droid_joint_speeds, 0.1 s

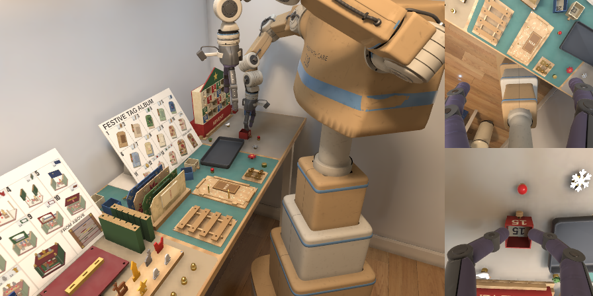R joints 22 82 -65 119 -51 -31 60, 193 -454 62, 6 -5 -100, 57 83 0, 24, tips 0 -21 146, 0 20 146. L joints 124 -13 -101 76 -79 36 -91, 346 -11 380, 0 0 -100, 0 -100 0, 126, tips 0 75 146, 0 -74 147. Torso joints 624. Base. Camera 474 807 679, -10 -86 -49, -99 14 -5

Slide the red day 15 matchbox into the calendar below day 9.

[-0.78, 0.02, -0.51, 0.51, 2.16, -1.47, -1.15, 0.84, 0.000, 0.005, -0.017, 0.000, -0.032, -0.016, 0.00, 0.00, 0.01, 0.01, 0.00, 0.00, 0.01, 0.00, 0.000, 0.000, 0.000, 0.000, 0.000, 0.000, 0.000, 0.000, 0.000, 0.00]
